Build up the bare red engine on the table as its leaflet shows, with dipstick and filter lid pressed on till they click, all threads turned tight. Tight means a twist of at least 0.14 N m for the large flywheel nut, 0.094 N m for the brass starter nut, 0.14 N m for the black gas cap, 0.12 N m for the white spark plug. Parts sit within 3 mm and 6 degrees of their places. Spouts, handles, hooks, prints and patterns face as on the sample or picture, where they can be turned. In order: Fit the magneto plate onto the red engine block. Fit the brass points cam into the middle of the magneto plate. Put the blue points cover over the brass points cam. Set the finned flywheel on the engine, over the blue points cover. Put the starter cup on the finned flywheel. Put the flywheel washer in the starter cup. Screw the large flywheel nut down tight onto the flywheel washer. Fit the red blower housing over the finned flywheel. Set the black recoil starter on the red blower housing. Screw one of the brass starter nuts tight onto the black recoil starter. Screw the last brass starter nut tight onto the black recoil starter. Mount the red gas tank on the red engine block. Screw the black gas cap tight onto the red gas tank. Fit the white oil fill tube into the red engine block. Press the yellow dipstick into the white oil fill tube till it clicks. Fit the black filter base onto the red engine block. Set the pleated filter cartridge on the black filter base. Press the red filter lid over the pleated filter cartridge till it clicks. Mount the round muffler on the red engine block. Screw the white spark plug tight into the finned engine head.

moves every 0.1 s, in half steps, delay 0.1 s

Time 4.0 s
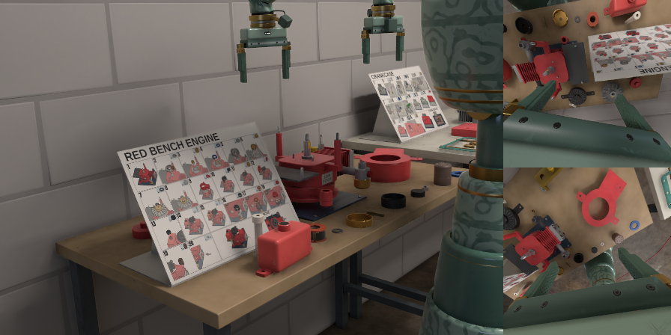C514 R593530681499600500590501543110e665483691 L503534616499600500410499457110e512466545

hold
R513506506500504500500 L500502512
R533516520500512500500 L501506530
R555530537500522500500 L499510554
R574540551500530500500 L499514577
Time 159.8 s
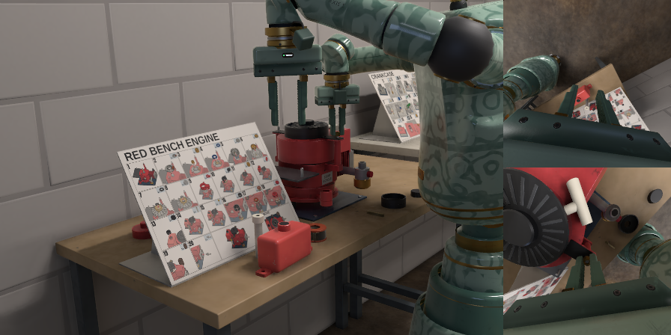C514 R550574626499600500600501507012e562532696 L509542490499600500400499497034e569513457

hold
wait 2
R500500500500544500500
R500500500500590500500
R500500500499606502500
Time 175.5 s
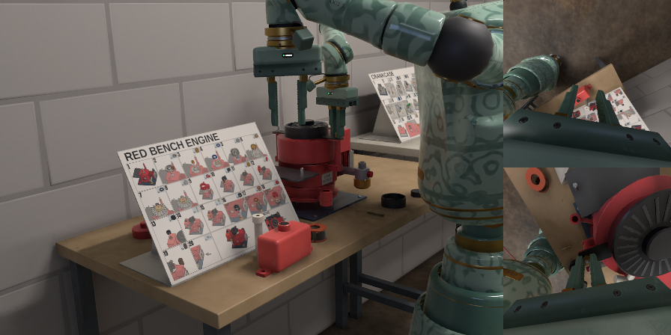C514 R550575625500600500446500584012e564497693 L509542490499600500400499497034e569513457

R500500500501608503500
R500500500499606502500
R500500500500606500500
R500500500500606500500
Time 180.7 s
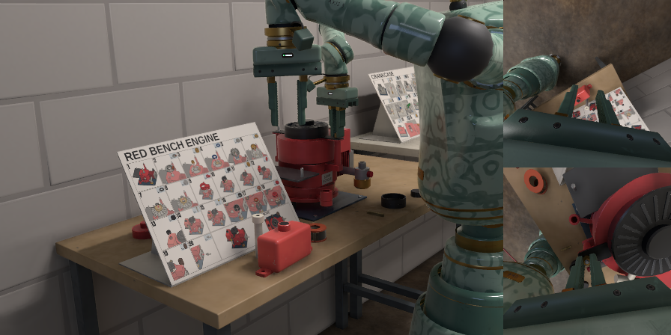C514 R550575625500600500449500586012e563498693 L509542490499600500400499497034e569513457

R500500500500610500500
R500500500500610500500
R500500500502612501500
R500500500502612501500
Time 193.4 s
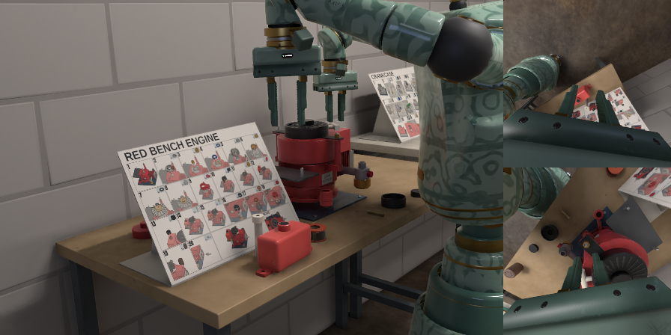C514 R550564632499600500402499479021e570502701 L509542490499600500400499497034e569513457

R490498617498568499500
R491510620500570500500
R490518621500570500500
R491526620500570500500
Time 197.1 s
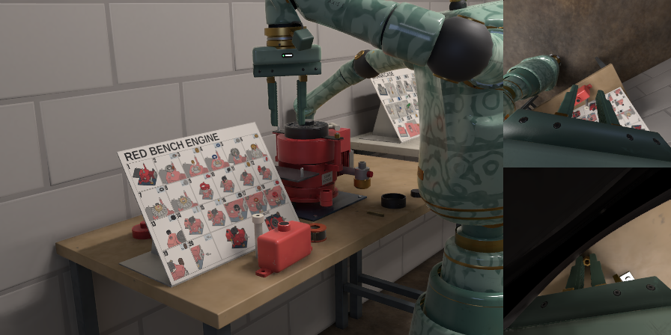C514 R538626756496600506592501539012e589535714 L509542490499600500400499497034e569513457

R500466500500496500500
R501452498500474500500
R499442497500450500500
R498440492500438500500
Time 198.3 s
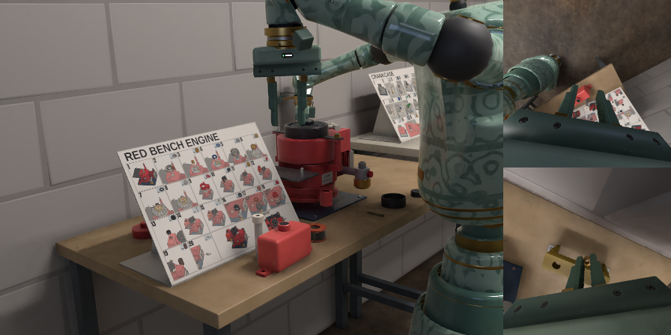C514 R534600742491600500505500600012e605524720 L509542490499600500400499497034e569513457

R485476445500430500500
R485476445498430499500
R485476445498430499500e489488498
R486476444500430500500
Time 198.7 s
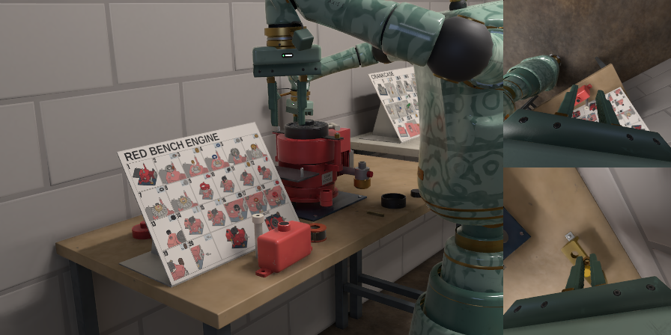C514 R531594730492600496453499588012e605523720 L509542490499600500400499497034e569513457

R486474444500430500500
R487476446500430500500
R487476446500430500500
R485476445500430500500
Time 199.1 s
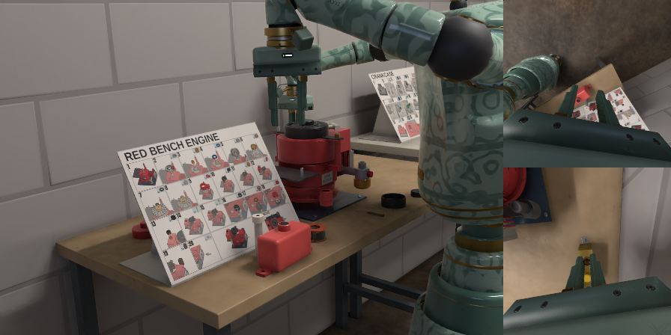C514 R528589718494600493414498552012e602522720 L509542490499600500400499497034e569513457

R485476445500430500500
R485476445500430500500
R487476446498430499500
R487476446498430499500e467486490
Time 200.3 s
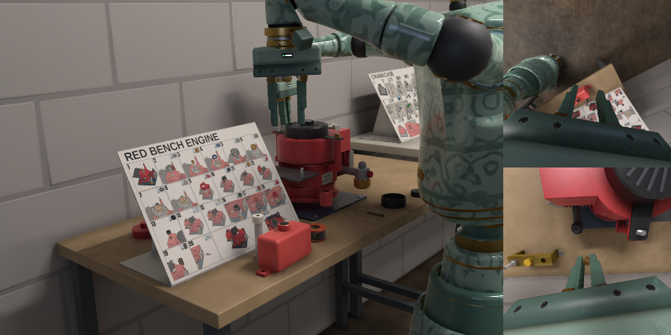C514 R519574683505600496452499413012e583517713 L509542490499600500400499497034e569513457

R487476446500430500500e463486476
R487478446500430500500
R484478447500430500500
R484486447500432500500
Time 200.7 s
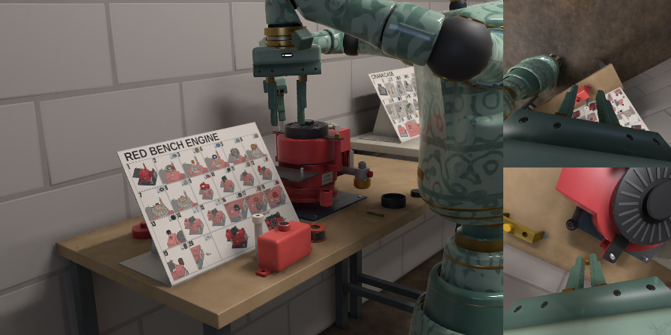C514 R515569672507600499503499400012e575515707 L509542490499600500400499497034e569513457

R485492450499436502500
R491506467499446502500
R496518484500460500500
R500516496500478500500
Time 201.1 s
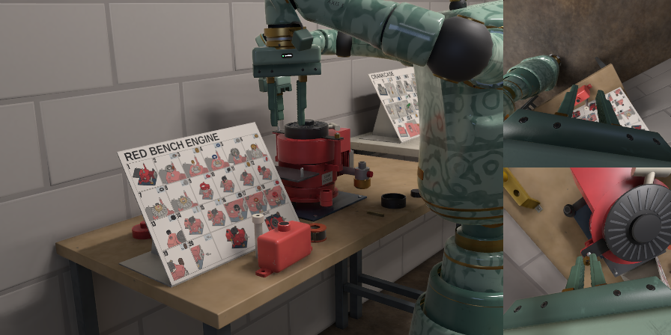C514 R512567662506600503549499413012e568517702 L509542490499600500400499497034e569513457

hold
hold
R501498498500500500500
hold
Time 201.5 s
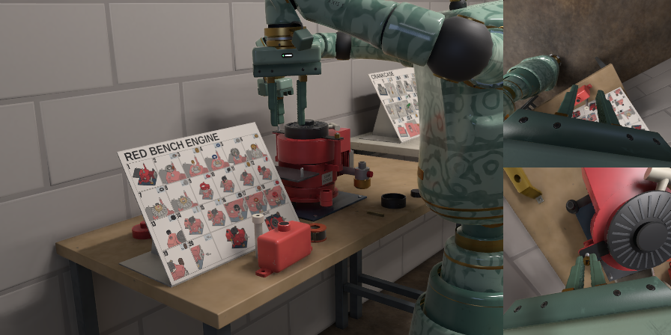C514 R512569661505600503557500418012e568518702 L509542490499600500400499497034e569513457

R502500501
R502504501
R502506501
R500508500
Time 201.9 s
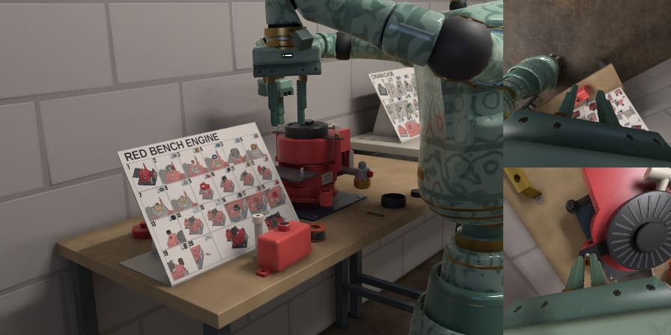C514 R512570661505600503557500418012e568518702 L509542490499600500400499497034e569513457

R500510500
R500512500
R502512501
R502512501
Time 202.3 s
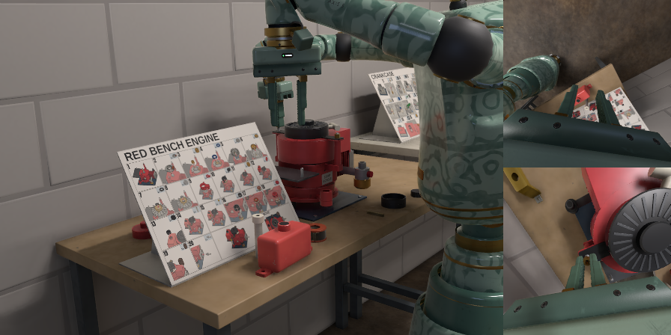C514 R512572661505600503557500418012e568520702 L509542490499600500400499497034e569513457

R502510501
R500498500
hold
hold
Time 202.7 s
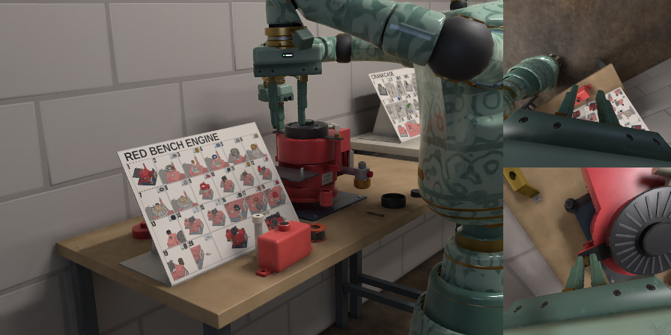C514 R512574661506600503557499418012e568521702 L509542490499600500400499497034e569513457

hold
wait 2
R500498500500500500510
hold
hold
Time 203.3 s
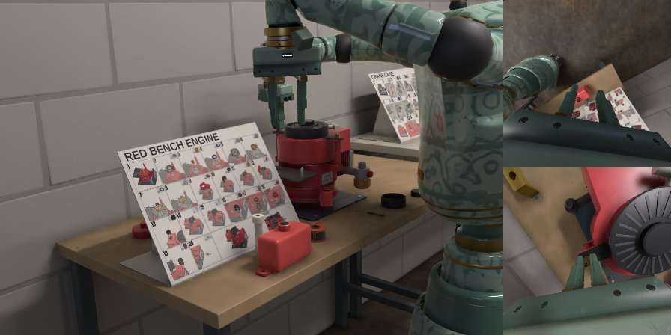C514 R512573661506600503557499418018e568521702 L509542490499600500400499497034e569513457

hold
hold
R503500499497500505500
R501500498493500512500
R500500500491500511500
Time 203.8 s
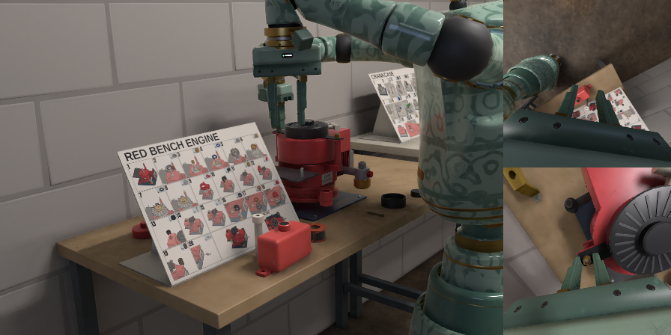C514 R512573661504600502557500418022e568521703 L509542490499600500400499497034e569513457

hold
hold
R501498498500502500478
R503498499500510500500
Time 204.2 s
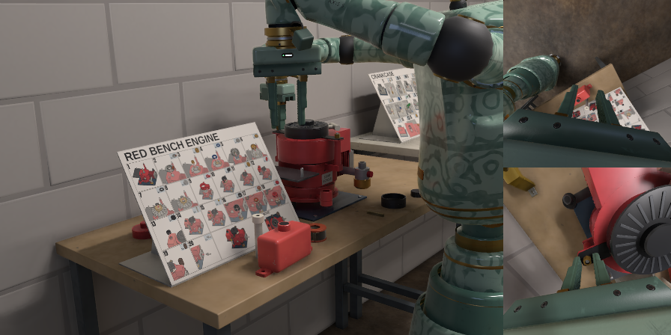C514 R512574661499600499557499418022e571522705 L509542490499600500400499497034e569513457

R502500501500548500500
R503500499501586498500
R503500499501604498500
R503500499500610500500
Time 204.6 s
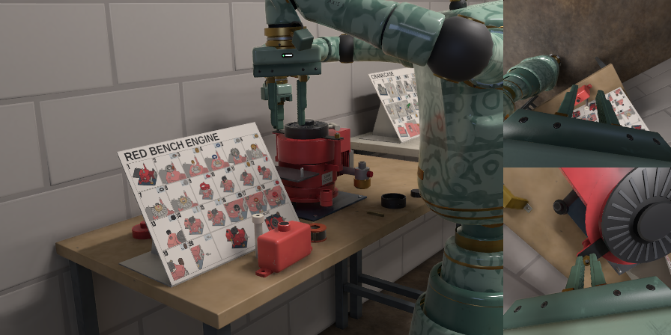C514 R512574661499600499526499404012e571520705 L509542490499600500400499497034e569513457

R503500499500610500500
R503500499500610500500e499472497
R503500499498610499500
R503500499499612497500
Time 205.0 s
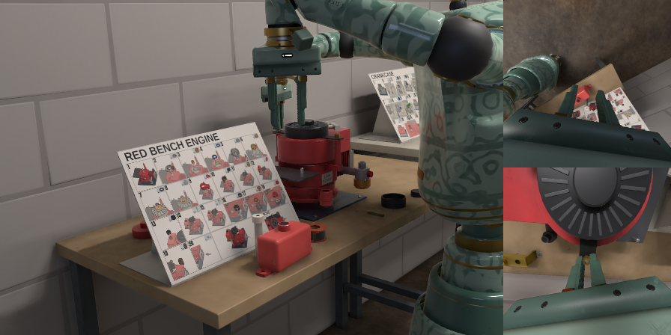C514 R512574661499600499447499415012e571516705 L509542490499600500400499497034e569513457

R503500499499612497500
R503500499500610500500
R501500498500610500500
R501500498498610499500
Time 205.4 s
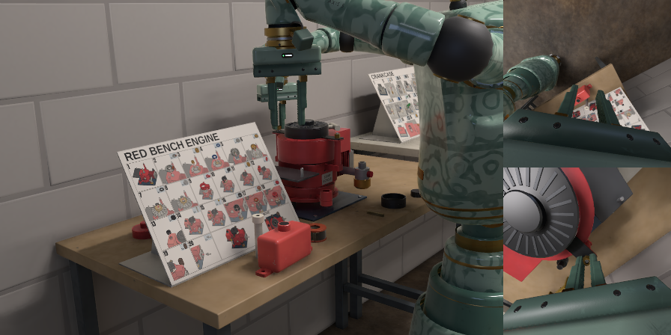C514 R512574661499600499402499483012e571512704 L509542490499600500400499497034e569513457

R501500498498612499500e500476496
R501500498498612499500
R501500498498610499500
R501500498498610499500
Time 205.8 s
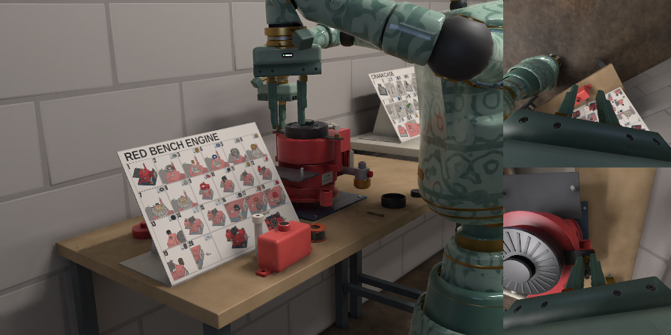C514 R512574661499600499421500562012e571507703 L509542490499600500400499497034e569513457

R501500498498612499500e499472490
R501500498500610500500
R501500498500610500500e500486496
R500500500498610499500e498496496
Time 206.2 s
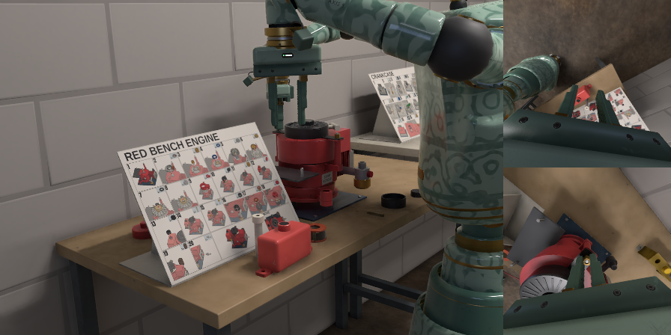C514 R512574661498600499492501600012e571501701 L509542490499600500400499497034e569513457

R500500500498610499500e497502498
R500500500500610500500e499506502
R500500500500612500500
R500500500500612500500e500500500
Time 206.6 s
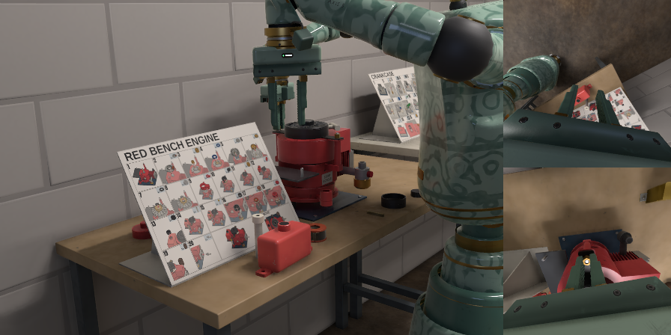C514 R512574661499600499568501573012e571501701 L509542490499600500400499497034e569513457

R500500500500610500500
R500500500498602499500
R502500501500564500500
R502500501500524500500
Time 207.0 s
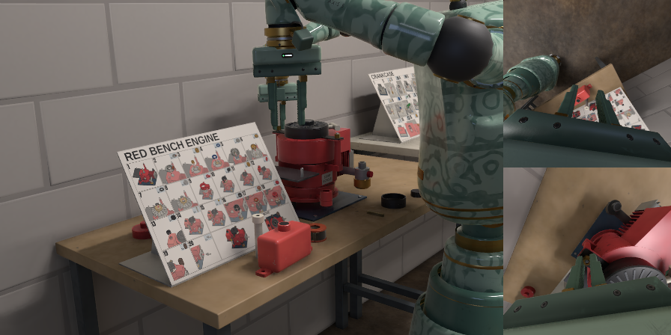C514 R512574661499600499600501501012e570499700 L509542490499600500400499497034e569513457

hold
hold
R502500501500498500510
R502500501500490500500
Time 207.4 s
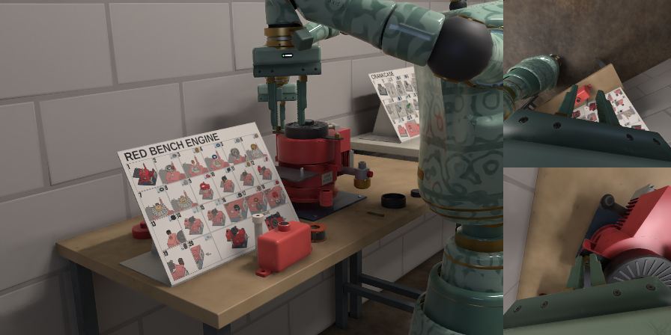C514 R512574661499600499600501490012e570498700 L509542490499600500400499497034e569513457

R502498501500454500500
R500498500500416500500
R500500500500398500500
R500500500499394502500
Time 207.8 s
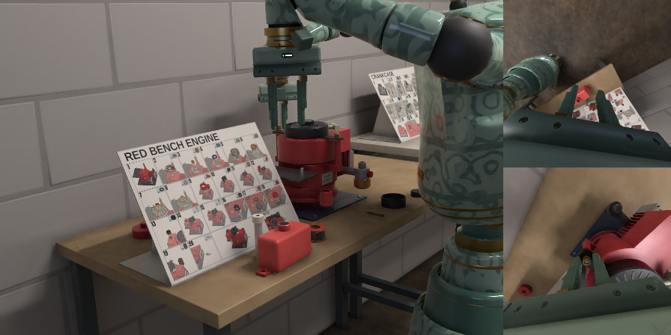C514 R512574661499600499597501523022e570501701 L509542490499600500400499497034e569513457

R501498498499394502500
R502498501500394500500
R500500500502394501500
R500500500500394500500
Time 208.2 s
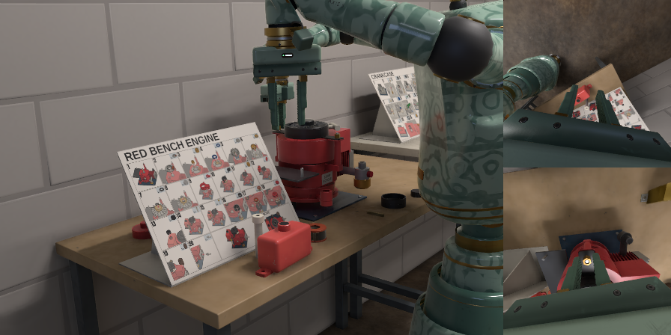C514 R512574661499600498551502586022e571507703 L509542490499600500400499497034e569513457

R503500499500392500500
R503500499500392500500
R501498498500394500500
R500498500500394500500
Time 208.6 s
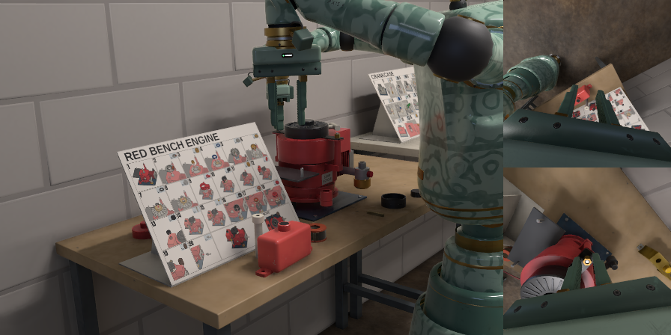C514 R512574661499600498473501596022e571512704 L509542490499600500400499497034e569513457

R502500501499392502500
R502500501499394502500
R500500500502394501500
R500500500502394501500e497510498
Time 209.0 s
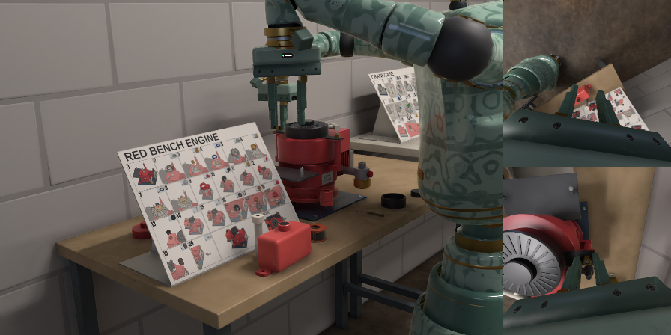C514 R512574661499600498412500548022e571516705 L509542490499600500400499497034e569513457

R500500500500394500500
R502498501500392500500
R503498499499392502500
R500498500499394502500
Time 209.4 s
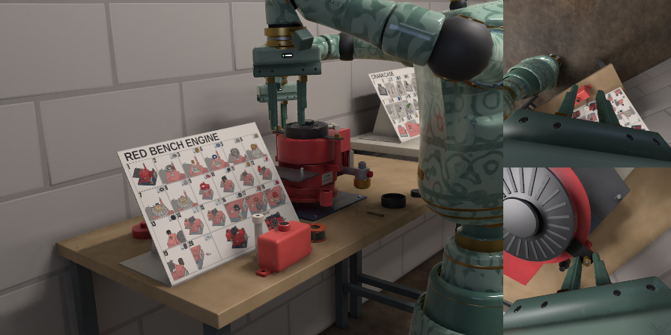C514 R512574661500600499405500470022e571520705 L509542490499600500400499497034e569513457

R500500500500394500500
R502500501502394501500
R502500501501394503500
R502500501500394500500
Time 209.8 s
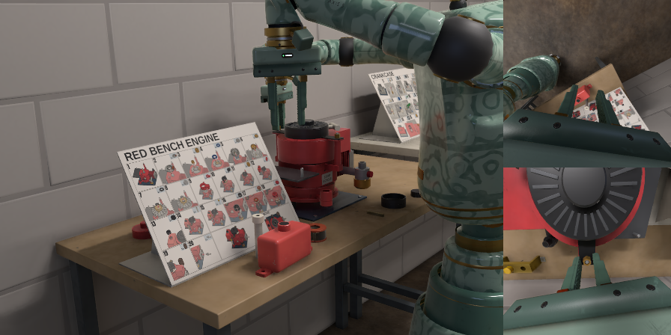C514 R512574661500600499456499410022e571524705 L509542490499600500400499497034e569513457

R501500498500392500500
R501498498500400500500
R500498500500438500500
R500498500500478500500
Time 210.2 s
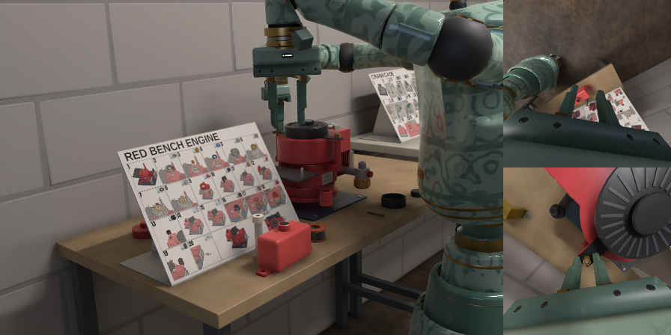C514 R512574661500600499532499405022e570529704 L509542490499600500400499497034e569513457

hold
hold
R502500501500502500478
R502500501500510500500
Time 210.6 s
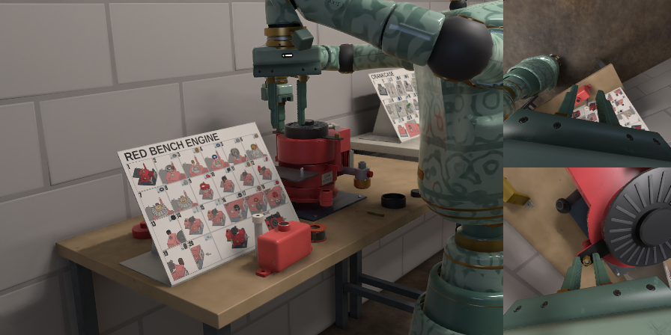C514 R512574661500600499541500409022e570529704 L509542490499600500400499497034e569513457

R503500499500546500500
R503500499500582500500
R501500498500598500500
R501500498500604500500
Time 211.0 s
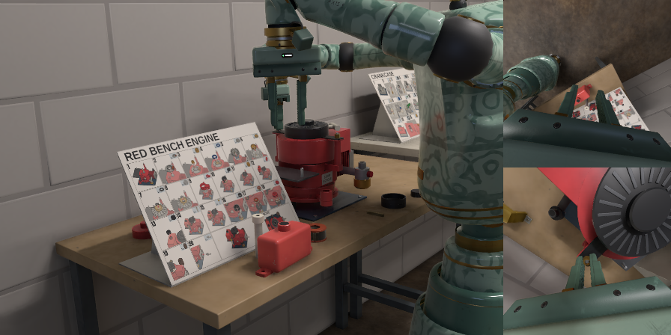C514 R512574661500600499510499401012e570527704 L509542490499600500400499497034e569513457

R503500499500604500500
R503500499500604500500
R503500499500604500500
R503500499500604500500e500476500
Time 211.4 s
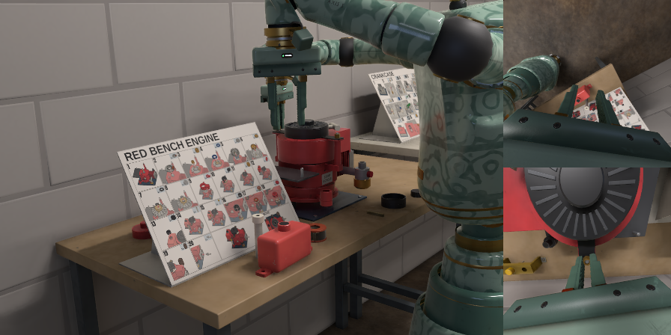C514 R512574661499600499437499422012e571523705 L509542490499600500400499497034e569513457

R501500498498606499500
R501500498498606499500
R503500499500604500500
R503500499500604500500
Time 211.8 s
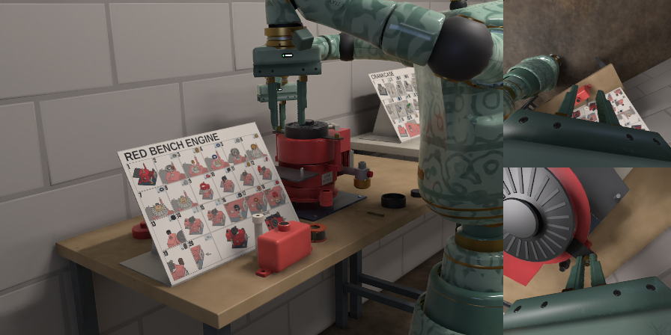C514 R512574661499600499400499491012e571519705 L509542490499600500400499497034e569513457

R503500499498604499500
R501500498498604499500
R501500498498606499500
R501500498498606499500e501478498
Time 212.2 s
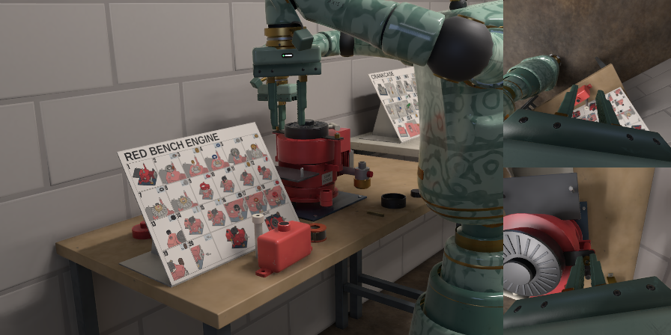C514 R512574661499600499423500563012e571515705 L509542490499600500400499497034e569513457

R503500499498604499500
R503500499498604499500
R503500499498604499500
R501500498498604499500
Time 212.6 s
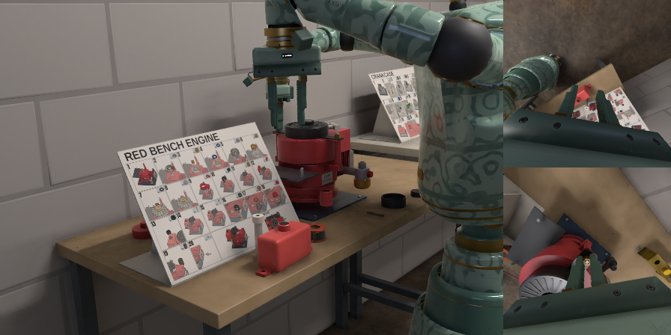C514 R512574661498600499490501600012e571511704 L509542490499600500400499497034e569513457

R501500498498604499500e496472491
R501500498498606499500
R503500499498606499500
R503500499498604499500
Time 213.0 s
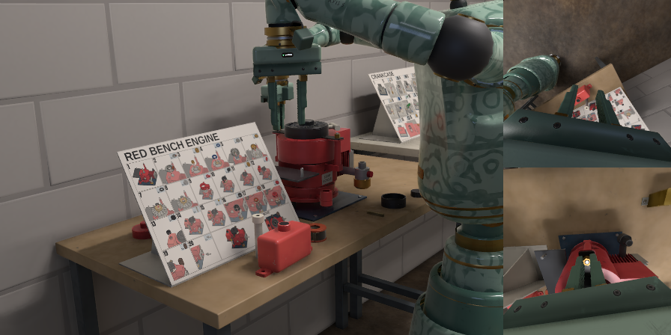C514 R512574661498600499564502577012e571505703 L509542490499600500400499497034e569512457

R503500499498604499500
R503500499498598499500
R501500498500560500500
R501500498500522500500
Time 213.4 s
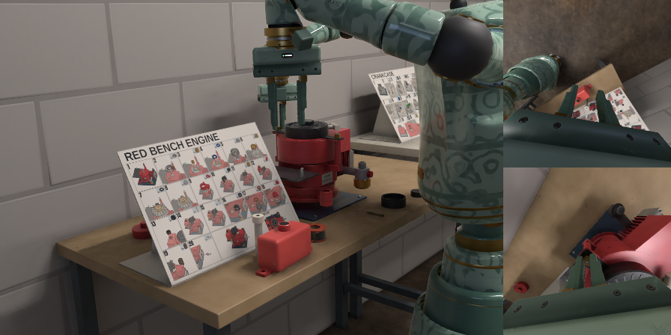C514 R512574661499600499599502511012e571501701 L509542490499600500400499497034e569513457

hold
hold
R503500499500496500510
R503500499500488500500
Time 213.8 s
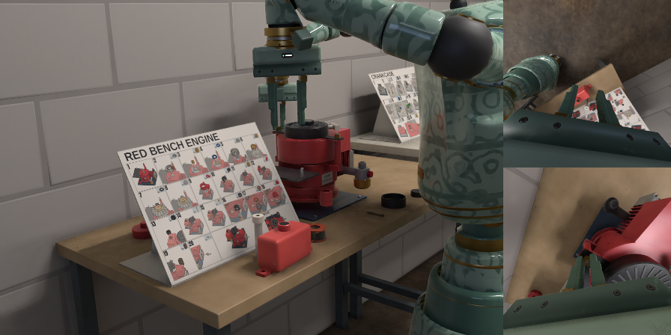C514 R512574661499600499600501501012e570500701 L509542490499600500400499497034e569513457

R501500498500454500500
R500498500500418500500
R499498502500398500500
R501500503500394500500
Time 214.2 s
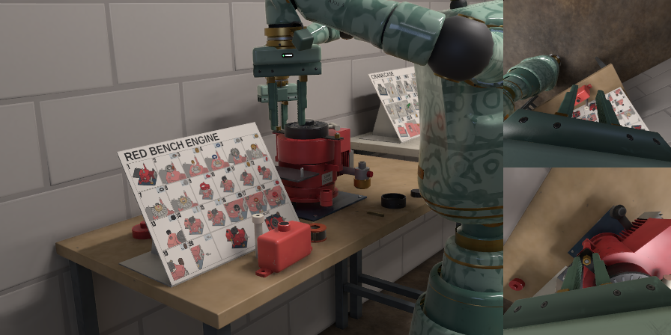C514 R512574661499600499594502534022e571503702 L509542490499600500400499497034e569513457

R502500501500394500500
R501498498500392500500
R500498500500392500500
R500500500500394500500
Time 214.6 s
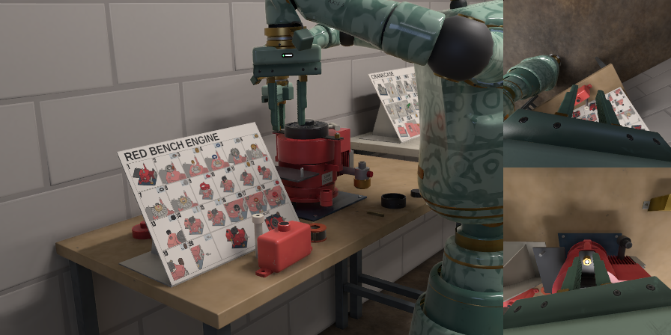C514 R512574661499600499541502591022e571508703 L509542490499600500400499497034e569513457

R502500501499394502500
R502500501499394502500
R503500499502394501500e499512502
R501500498502392501500
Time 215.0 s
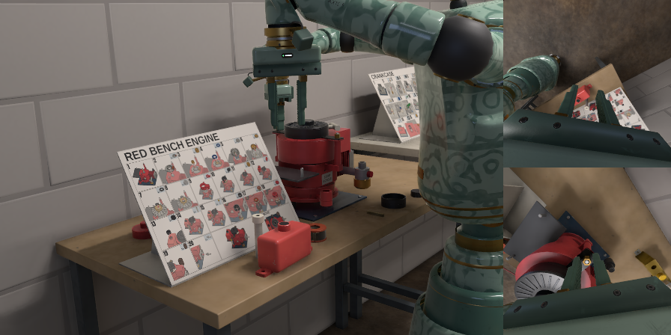C514 R512574661499600498463502593022e571513704 L509542490499600500400499497034e569513457

R500498500500392500500
R500498500500394500500
R502500501500394500500
R502500501500392500500
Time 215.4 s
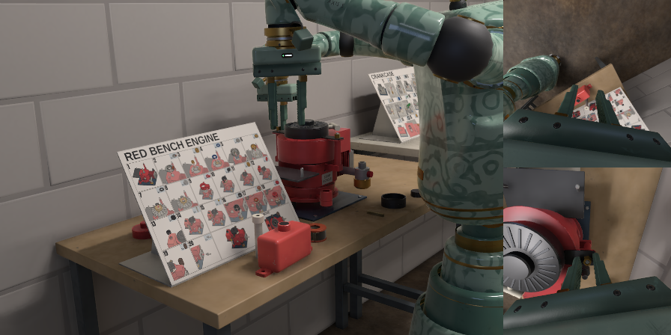C514 R512574661499600498407500538022e571516705 L509542490499600500400499497034e569513457

R500500500499394502500
R500500500499394502500
R502500501502392501500
R503498499502392501500
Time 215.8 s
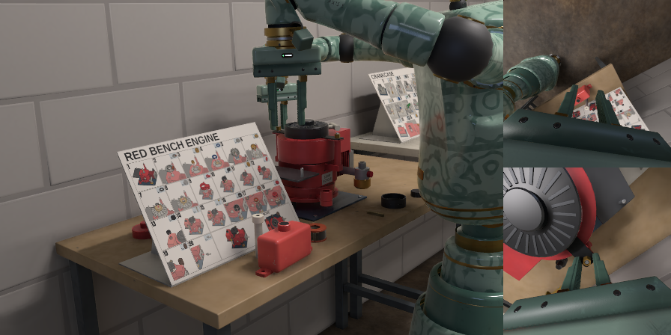C514 R512574661500600498409499459022e571521705 L509542490499600500400499497034e569513457

R501498498500394500500
R500500500500394500500
R502500501499394502500
R502500501499394502500e503512502
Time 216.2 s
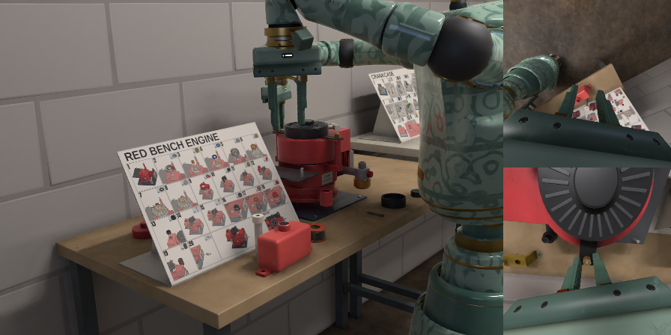C514 R512574661500600499466499406022e570525704 L509542490499600500400499497034e569513457

R500500500500394500500
R500498500500400500500
R500498500500438500500
R503500499500478500500
